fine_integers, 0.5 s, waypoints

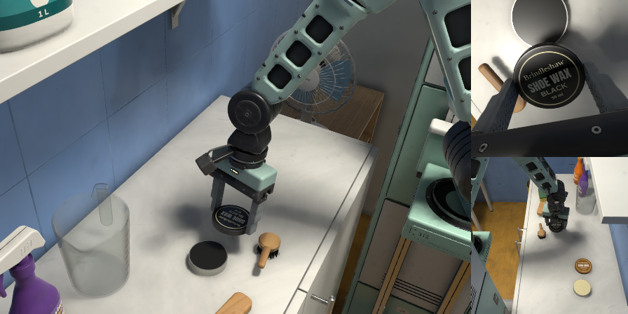R 406 -488 72, 16 -3 -99, -23 -97 0, 75. Camera 1009 -213 725, -71 -33 -61, -46 88 6
40585,-48835,7163,30969,-3544,2554,7458

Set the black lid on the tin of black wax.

46161,-50117,5203,30838,-3498,3231,6000
